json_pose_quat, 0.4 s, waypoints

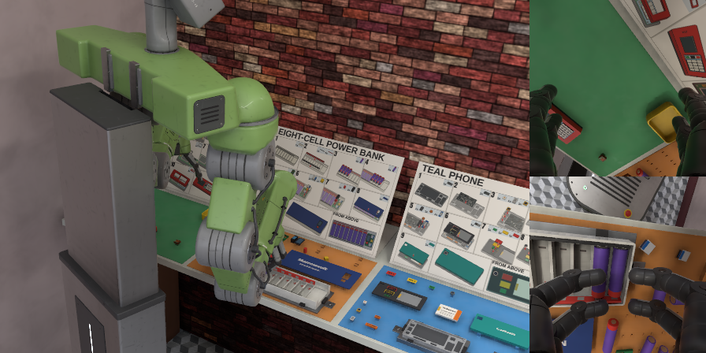R 314 18 42, -9 17 -98, -47 86 19, 21, tips 18 -18 130, 18 18 131, -18 18 131, -18 -18 130. L 338 456 111, 0 0 -100, 92 -39 0, 126, tips 18 74 147, 18 -74 147, -18 -74 147, -18 74 147. Base. Camera -628 -1095 1029, 58 68 -45, 77 -64 4
{"right": {"position": [0.314, 0.018, 0.042], "rotation": [0.020, 0.248, -0.964, -0.094], "gripper": 0.021, "thumb": [0.018, -0.018, 0.130], "index": [0.018, 0.018, 0.131], "middle": [-0.018, 0.018, 0.131], "ring": [-0.018, -0.018, 0.130]}, "left": {"position": [0.338, 0.456, 0.111], "rotation": [0.001, 0.833, 0.553, -0.003], "gripper": 0.126, "thumb": [0.018, 0.074, 0.147], "index": [0.018, -0.074, 0.147], "middle": [-0.018, -0.074, 0.147], "ring": [-0.018, 0.074, 0.147]}, "base": [0.000, 0.000, 0.000]}

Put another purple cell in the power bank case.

{"right": {"position": [0.312, 0.071, 0.048], "rotation": [0.027, 0.481, -0.874, -0.062], "thumb": [0.018, -0.018, 0.131], "index": [0.018, 0.019, 0.131]}}
